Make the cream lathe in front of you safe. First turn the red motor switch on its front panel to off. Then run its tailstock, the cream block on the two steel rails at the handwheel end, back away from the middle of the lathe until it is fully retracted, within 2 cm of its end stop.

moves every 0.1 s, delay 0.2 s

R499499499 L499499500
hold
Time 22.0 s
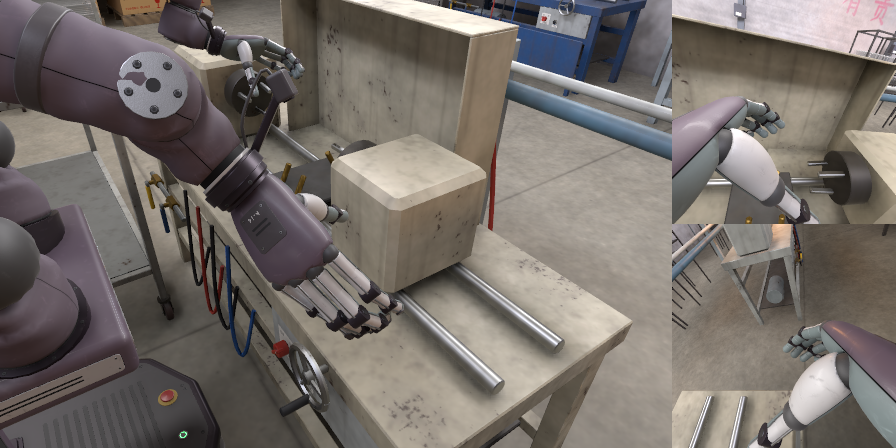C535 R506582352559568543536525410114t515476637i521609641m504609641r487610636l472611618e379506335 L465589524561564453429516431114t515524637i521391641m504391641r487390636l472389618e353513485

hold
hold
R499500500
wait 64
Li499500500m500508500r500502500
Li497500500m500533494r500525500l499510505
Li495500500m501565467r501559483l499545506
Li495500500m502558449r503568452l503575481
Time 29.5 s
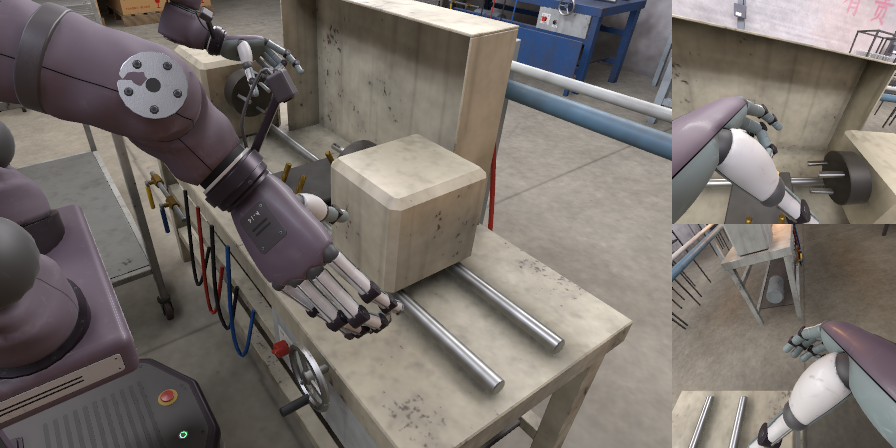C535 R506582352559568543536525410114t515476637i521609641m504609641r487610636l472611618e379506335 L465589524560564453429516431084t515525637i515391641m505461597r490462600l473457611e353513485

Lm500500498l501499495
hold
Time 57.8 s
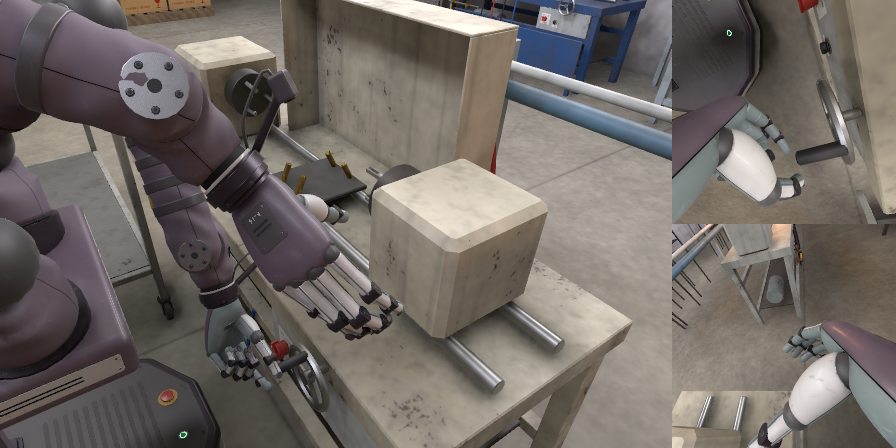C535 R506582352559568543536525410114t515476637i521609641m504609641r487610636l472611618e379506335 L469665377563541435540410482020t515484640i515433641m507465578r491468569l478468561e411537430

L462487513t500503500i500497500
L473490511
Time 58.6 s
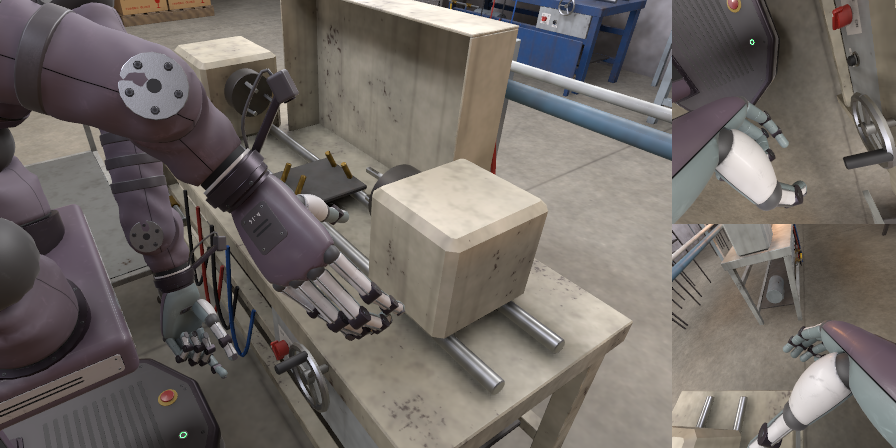C535 R506582352559568543536525410114t515476637i521609641m504609641r487610636l472611618e379506335 L452660381563541435540410482030t515490639i515426640m507465580r491468570l478468563e406529438

hold
hold
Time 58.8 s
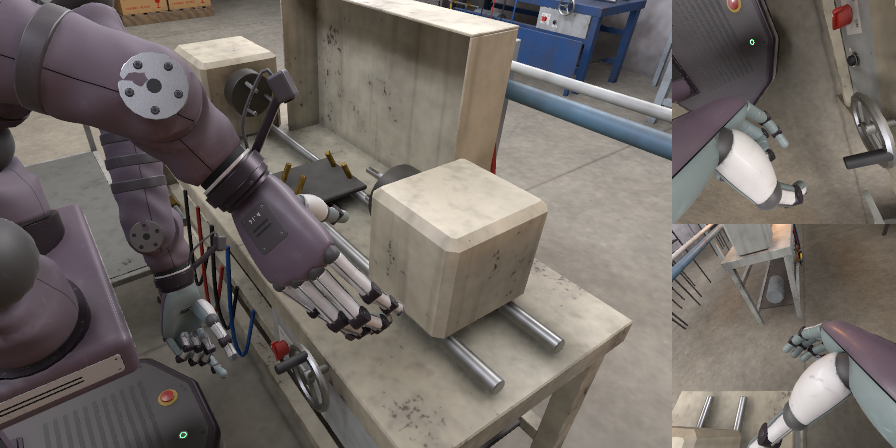C535 R506582352559568543536525410114t515476637i521609641m504609641r487610636l472611618e379506335 L452660381563542434540410482030t515490639i515426640m507465580r491468570l478468563e406529438

hold
hold
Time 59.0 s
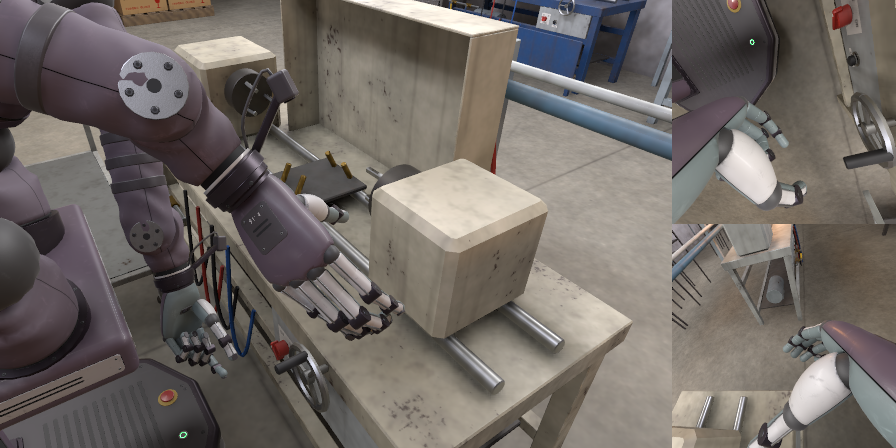C535 R506582352559568543536525410114t515476637i521609641m504609641r487610636l472611618e379506335 L452660381563542434540410482030t515490639i515426640m507465580r491468570l478468563e406529438

hold
hold
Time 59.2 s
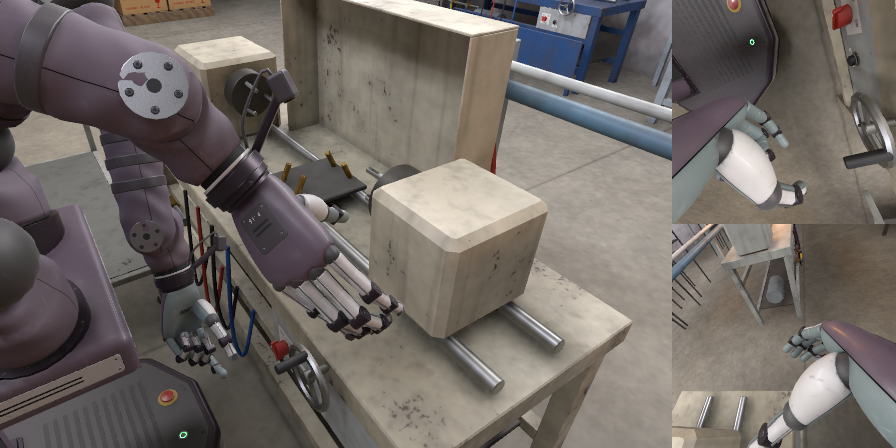C535 R506582352559568543536525410114t515476637i521609641m504609641r487610636l472611618e379506335 L452660381563542434540410482030t515490639i515426640m507465580r491468570l478468563e406529438

done
